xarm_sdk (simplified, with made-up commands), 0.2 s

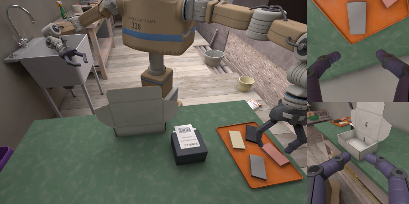R 406 -217 248, 10 96 -25, 99 -11 -1, 22, tips 0 -20 146, 0 19 147. L 423 677 154, 30 6 -95, -17 98 1, 59, tips 0 38 146, 0 -37 146. Base. Camera 855 500 615, -63 -41 -66, -50 86 -5
right.set_servo_cartesian([406.3, -216.6, 247.9, -178.6, -75.4, 82.6])
right.set_gripper_position(147)
right.move_thumb(0.0, -19.7, 146.3)
right.move_index(0.0, 18.7, 146.8)
left.set_servo_cartesian([422.7, 676.8, 153.9, 179.6, 17.5, -170.1])
left.set_gripper_position(398)
left.move_thumb(0.0, 38.4, 146.1)
left.move_index(0.0, -37.2, 146.5)
base.move(0.0, 0.0, 0.0)

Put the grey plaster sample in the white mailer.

right.set_servo_cartesian([405.5, -215.6, 248.4, -178.8, -75.4, 82.8])
right.move_thumb(0.0, -20.0, 145.6)
right.move_index(0.0, 19.1, 146.9)
left.set_servo_cartesian([422.1, 677.6, 145.1, 179.7, 17.5, -170.1])
left.set_gripper_position(410)
left.move_thumb(0.0, 39.4, 146.1)
left.move_index(0.0, -37.5, 146.5)
